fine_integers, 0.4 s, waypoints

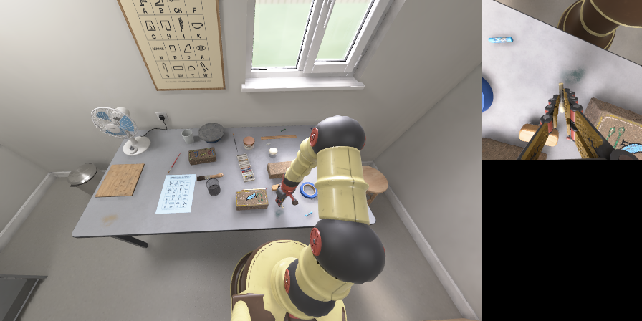R 431 -77 45, -1 0 -100, -41 91 1, 10. Base. Head -3 53. Camera 51 186 992, 60 -3 -80, -5 -100 0
43117,-7702,4520,6543,-30671,-75,991,0,0,0,-499,9210

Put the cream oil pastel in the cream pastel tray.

51536,-2891,10417,10998,-29398,-110,704,12,-11,-1,-503,9211
